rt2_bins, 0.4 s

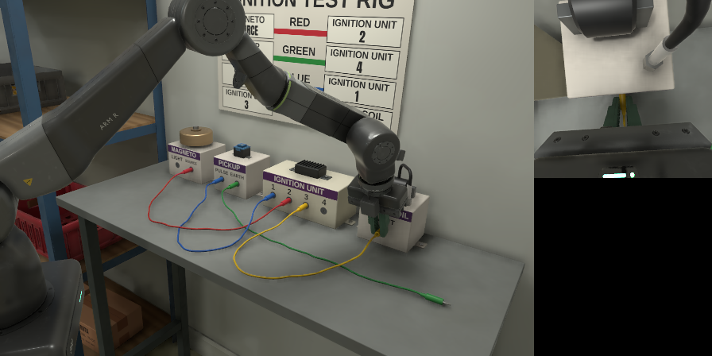R 780 80 49, 28 20 -94, 60 -80 1, 10. Camera 311 -666 496, 26 89 -37, 96 -27 2

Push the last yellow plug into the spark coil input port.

0 127 128 128 128 128 128 190
